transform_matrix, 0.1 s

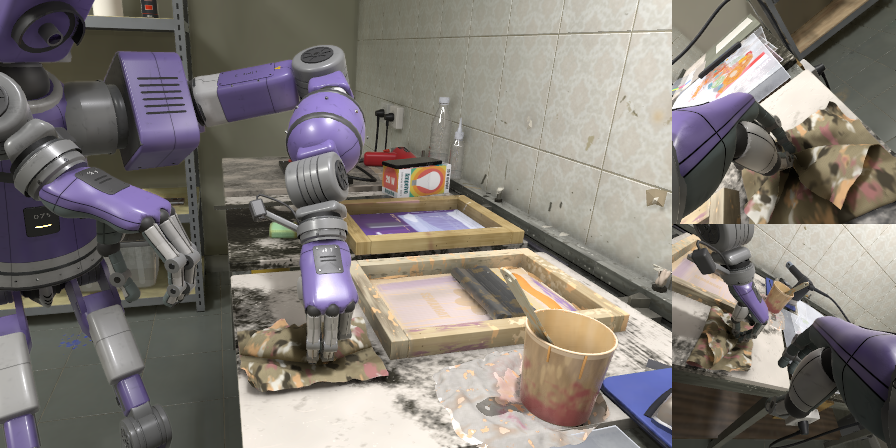R 512 41 145, 13 12 -98, 70 69 18, 41, tips 16 18 125, 21 75 126, 4 75 125, -12 76 122. L 564 217 23, 0 0 -100, -90 44 0, 0, tips 16 -42 124, 23 -55 124, 6 -48 126, -10 -43 56. Camera 986 -98 387, -73 59 -34, 62 79 3
right matrix: -0.704 0.698 0.132 0.512 0.711 0.693 0.123 0.041 -0.006 0.180 -0.984 0.145; gripper: 0.041; thumb: 0.016 0.018 0.125; index: 0.021 0.075 0.126; middle: 0.004 0.075 0.125; ring: -0.012 0.076 0.122
left matrix: -0.440 -0.898 0.001 0.564 -0.898 0.440 0.000 0.217 -0.001 -0.001 -1.000 0.023; gripper: 0.000; thumb: 0.016 -0.042 0.124; index: 0.023 -0.055 0.124; middle: 0.006 -0.048 0.126; ring: -0.010 -0.043 0.056

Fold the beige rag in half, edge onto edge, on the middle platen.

right thumb: 0.015 0.018 0.125; ring: -0.012 0.075 0.122
left matrix: -0.440 -0.898 0.001 0.564 -0.898 0.440 0.000 0.218 -0.001 -0.001 -1.000 0.024; gripper: 0.013; thumb: 0.015 -0.027 0.124; index: 0.024 -0.067 0.126; middle: 0.007 -0.063 0.125; ring: -0.010 -0.040 0.065
